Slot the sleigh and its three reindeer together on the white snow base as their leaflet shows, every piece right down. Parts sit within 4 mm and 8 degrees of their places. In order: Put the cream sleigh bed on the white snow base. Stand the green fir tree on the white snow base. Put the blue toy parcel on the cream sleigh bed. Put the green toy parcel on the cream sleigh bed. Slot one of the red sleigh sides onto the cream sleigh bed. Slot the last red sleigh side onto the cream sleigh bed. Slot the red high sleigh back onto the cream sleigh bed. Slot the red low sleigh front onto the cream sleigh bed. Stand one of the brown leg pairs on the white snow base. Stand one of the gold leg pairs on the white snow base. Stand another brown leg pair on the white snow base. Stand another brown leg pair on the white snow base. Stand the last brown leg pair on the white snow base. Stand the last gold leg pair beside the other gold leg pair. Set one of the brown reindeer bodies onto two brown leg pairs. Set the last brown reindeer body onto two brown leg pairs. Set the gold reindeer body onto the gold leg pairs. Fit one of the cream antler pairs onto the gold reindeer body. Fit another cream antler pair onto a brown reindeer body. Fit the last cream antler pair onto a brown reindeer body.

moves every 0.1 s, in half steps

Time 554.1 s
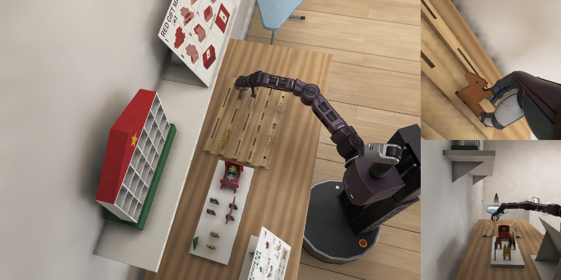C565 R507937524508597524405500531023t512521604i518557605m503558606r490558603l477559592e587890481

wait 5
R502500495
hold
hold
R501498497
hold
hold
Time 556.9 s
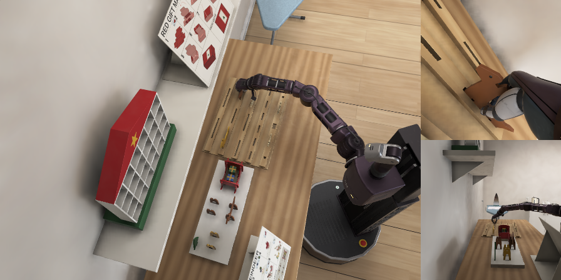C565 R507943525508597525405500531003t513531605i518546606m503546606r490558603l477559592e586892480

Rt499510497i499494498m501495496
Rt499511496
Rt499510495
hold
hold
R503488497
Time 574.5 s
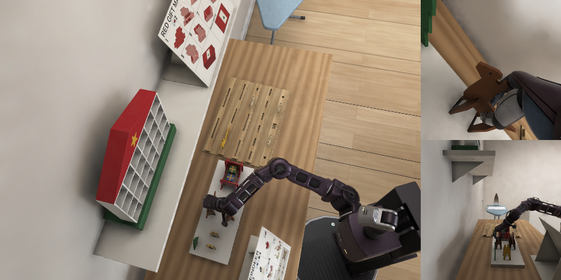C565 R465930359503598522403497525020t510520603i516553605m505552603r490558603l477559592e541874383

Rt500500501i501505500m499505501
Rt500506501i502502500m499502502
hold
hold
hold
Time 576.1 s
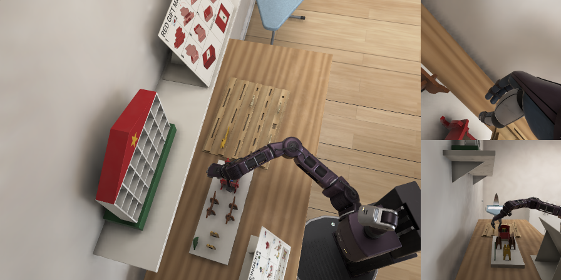C565 R472919395502599513404498527022t512522605i518557605m504557605r490558603l477559592e557875407

R527488635492504501500
R527488635492504503500
R529490634492502503500
R528494632492502501500
R526508631492504501500
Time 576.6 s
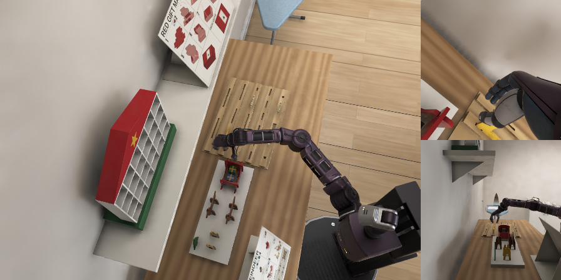C565 R478917429501600505405500530022t512522605i518557605m504557605r490558603l477559592e567882417

R523528623492504503500
R521560599494502502500
R517582570
R508582535500502500500
R503566509
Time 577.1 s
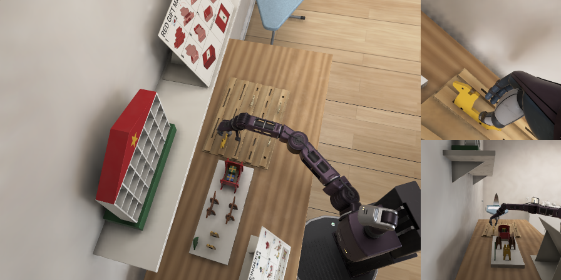C565 R483932452500600500405500532022t512522605i518557605m504557605r490558603l477559592e565888417

R501538497
hold
hold
hold
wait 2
R502498495
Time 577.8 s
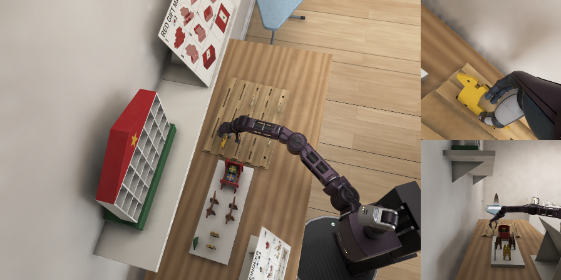C565 R482937452500600500405500532022t512522605i518557605m504557605r490558603l477559592e565890417

R502498493
hold
hold
hold
R501512497
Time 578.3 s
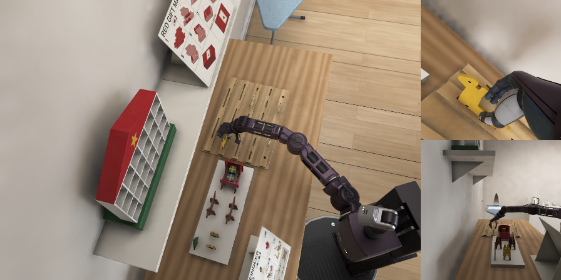C565 R482937451500600500405500532022t512522605i518557605m504557605r490558603l477559592e565890417

R499528498
R499532498
R501528497
R503516497
Re499498496
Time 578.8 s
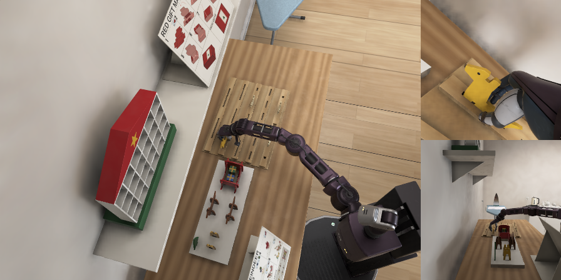C565 R482944452500600500405500532022t512522605i518557605m504557605r490558603l477559592e564893416

hold
hold
hold
Rt501511500i500492500m499491501
hold
Ri500492500m500491500
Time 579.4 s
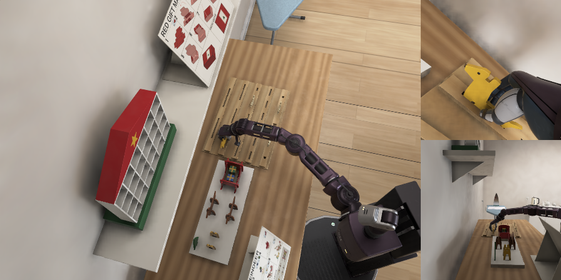C565 R482944452500600500405500532009t513529605i518551606m503551606r490558603l477559592e564892416

Ri500494500
Rm501497499
Rt500503499i500497499m500495498
Rt500505497i499496498m500494497
Rt500507497i499495498m500494497
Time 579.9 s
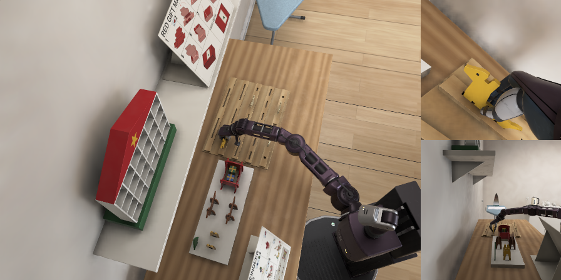C565 R482944452500600500405500532003t513531605i518546605m503546605r490558603l477559592e564892416

Rt500509496i499495498m501494497
Rt500512495i500495498
Rt500515495
hold
hold
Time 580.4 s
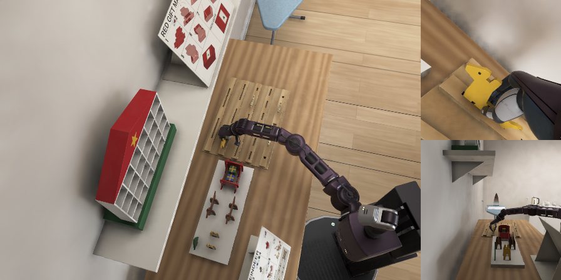C565 R482944452500600500405500532001t512532604i518546605m504546605r490558603l477559592e564892416

R503486497t498502500i500499500m499500500
R503474497t497503500
R503464497i500498500m498499500
R503456497t498506499i500496500m499497499
R501434496t500508498i500495499m500495498
